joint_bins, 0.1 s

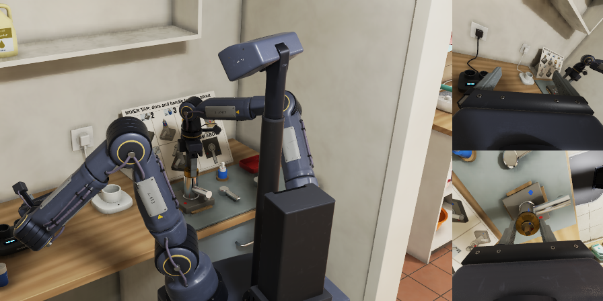R joints -7 46 29 72 142 -80 141, 534 -50 960, 0 0 -100, -99 16 0, 48. L joints 67 0 -9 115 78 90 69, 335 448 1090, 93 -36 -7, -31 -86 40, 110. Torso joints 456. Base. Camera -1034 662 1843, 80 -43 -42, -46 -89 4

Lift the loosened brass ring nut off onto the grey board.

128 128 129 128 127 128 125 88 128 128 128 128 128 128 128 255 128 128 128 128
